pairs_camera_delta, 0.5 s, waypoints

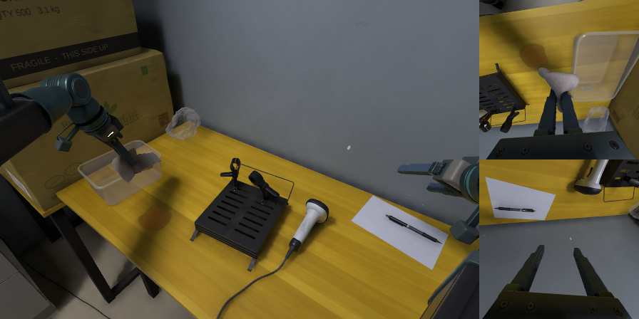R 371 39 536, 2 2 100, -85 -53 2, 60. L -300 3 708, 20 59 78, -79 -37 49, 9. Camera 595, 0 -80 -60

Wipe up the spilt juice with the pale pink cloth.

R: position x=+0 y=+0 z=+0 | L: position x=+47 y=+47 z=-60 rotation rx=-0.2 ry=-2.6 rz=-2.3 grip=-4
